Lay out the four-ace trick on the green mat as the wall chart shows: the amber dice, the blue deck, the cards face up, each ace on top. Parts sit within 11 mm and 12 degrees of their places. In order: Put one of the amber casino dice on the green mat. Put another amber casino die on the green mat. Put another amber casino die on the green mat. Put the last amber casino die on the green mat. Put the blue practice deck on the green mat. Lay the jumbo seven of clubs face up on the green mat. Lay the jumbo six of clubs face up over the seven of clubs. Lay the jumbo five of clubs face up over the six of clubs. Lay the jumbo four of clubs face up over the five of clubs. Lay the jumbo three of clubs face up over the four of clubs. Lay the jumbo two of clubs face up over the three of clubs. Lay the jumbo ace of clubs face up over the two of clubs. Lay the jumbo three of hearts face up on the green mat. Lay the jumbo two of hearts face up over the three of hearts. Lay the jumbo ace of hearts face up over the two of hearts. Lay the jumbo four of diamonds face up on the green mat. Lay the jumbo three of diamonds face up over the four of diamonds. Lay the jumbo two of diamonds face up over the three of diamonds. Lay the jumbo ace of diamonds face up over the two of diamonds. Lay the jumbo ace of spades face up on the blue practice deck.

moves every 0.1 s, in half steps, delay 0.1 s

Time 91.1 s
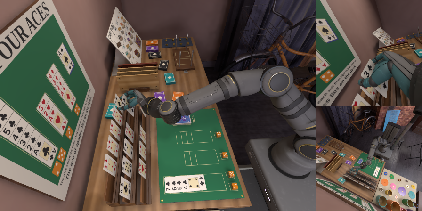C551 R464622356409541496496500600029t513510605i513565605m505537558e585583343

R601546411501500462500
R599562411501500462500
R595572411501500462500e522474476
R595576411501500460500e512484479
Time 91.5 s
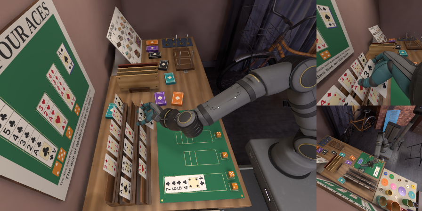C551 R482630339421561497496500600029t513510605i513565605m505537558e592575337

R593576410501500460500e501490480
R593574410503500462500e493496479
R593574410503502462500
R593576410501502462500
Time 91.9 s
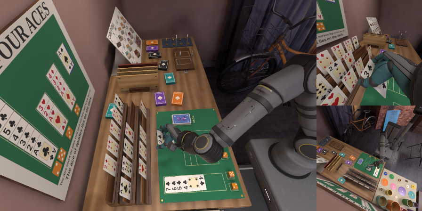C551 R500644323437577497495500600029t513510605i513565605m505537558e592574333

R593576410501500460500
R591576412501500462500
R584572420503500464500
R573568429502500470500
